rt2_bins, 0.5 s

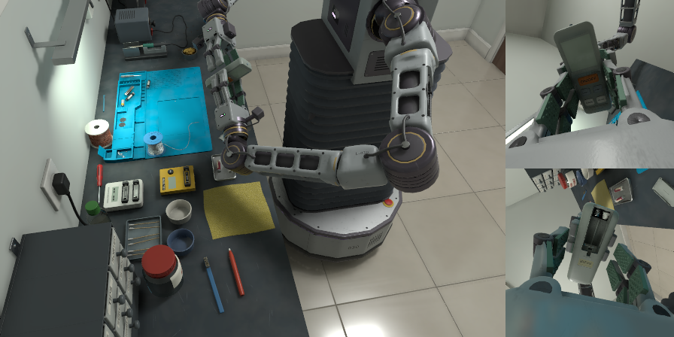R 474 119 967, -2 94 -33, -66 -26 -70, 72. L 478 159 949, 0 -94 34, -67 -26 -70, 49. Camera 565 1044 1573, -12 -66 -74, -98 18 0

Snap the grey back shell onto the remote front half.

0 122 62 140 128 128 128 91 128 131 128 139 128 128 165
